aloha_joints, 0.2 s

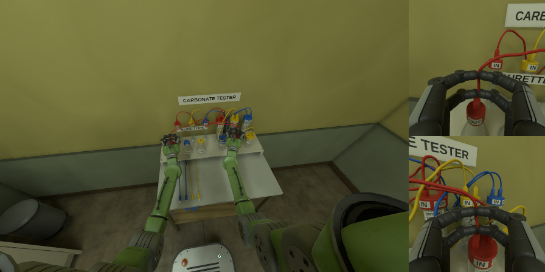R joints 1 14 -5 80 68 26 2, 718 -298 212, 92 -38 6, -38 -92 11, 0, tips 19 -8 131, 18 5 131, -18 7 131, -18 -7 131. L joints -15 3 15 72 82 24 -4, 718 123 211, 99 10 0, 10 -99 1, 0, tips 18 10 132, 18 -5 132, -18 -5 131, -18 9 131. Torso joints 743. Base. Camera 114 -11 830, 68 -9 -73, -13 -99 0
[-0.254, 0.050, 0.259, 1.253, 1.435, 0.411, -0.064, 0.00, 0.018, 0.010, 0.132, 0.018, -0.005, 0.132, -0.018, -0.005, 0.131, -0.018, 0.009, 0.131, 0.012, 0.238, -0.089, 1.389, 1.194, 0.452, 0.035, 0.00, 0.019, -0.008, 0.131, 0.018, 0.005, 0.131, -0.018, 0.007, 0.131, -0.018, -0.007, 0.131, 0.743, 0.000, 0.000, 0.000]

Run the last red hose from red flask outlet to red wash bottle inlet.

[-0.256, 0.046, 0.259, 1.259, 1.432, 0.413, -0.062, 0.00, 0.018, -0.009, 0.118, 0.018, 0.021, 0.111, -0.018, 0.020, 0.112, -0.018, -0.016, 0.112, 0.012, 0.234, -0.090, 1.394, 1.189, 0.455, 0.041, 0.00, 0.019, 0.002, 0.124, 0.018, -0.011, 0.121, -0.018, -0.009, 0.121, -0.018, 0.010, 0.121, 0.743, 0.000, 0.000, 0.000]
